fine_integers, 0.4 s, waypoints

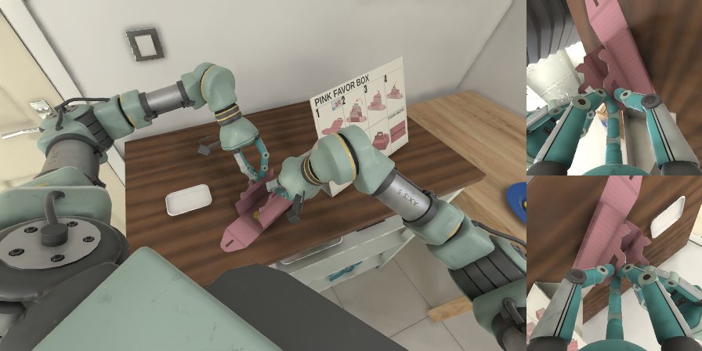R 411 209 133, 10 53 -84, 15 83 54, 1, tips 0 -8 145, 5 6 147, -7 6 146. L 422 281 131, -10 -53 -84, 16 83 -54, 1, tips 0 8 146, 5 -6 147, -7 -6 147. Base. Head 33 49. Camera 92 46 591, 55 36 -75, 54 -84 0
41054,20935,13333,2665,29487,8660,53,0,-831,14527,536,554,14700,-663,576,14644,42250,28097,13089,-2751,-29572,8584,82,0,837,14614,539,-574,14733,-663,-605,14677,0,0,0,5754,8499

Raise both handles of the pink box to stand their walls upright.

40302,16724,13166,2612,28704,10727,0,0,-427,14362,-130,-97,14247,-79,16,14214,43048,32244,12982,-2705,-28759,10662,41,0,348,14420,-123,92,14271,-63,-46,14282,7,-8,-2,5743,8491
